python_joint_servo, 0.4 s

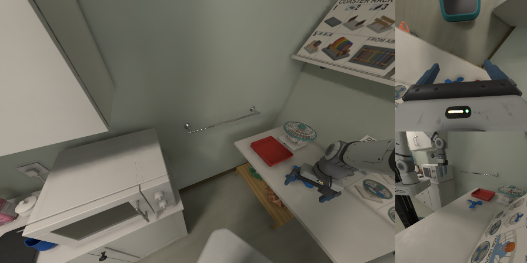R joints 2 6 129 0 46 -3, 433 -11 264, -1 -1 -100, -1 100 -1, 110. Torso joints 536. Base. Head 35 42. Camera 1 205 794, 60 42 -68, 57 -82 0
arm.servo_j([0.042, 0.098, 2.244, 0.000, 0.801, -0.051])
arm.gripper.move(0.110)
torso.move(0.536)
base.move(0.000, 0.000, 0.000)
head.move(0.611, 0.734)

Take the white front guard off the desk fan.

arm.servo_j([0.039, 0.098, 2.243, -0.002, 0.801, -0.047])
base.move(-0.002, -0.004, 0.230)
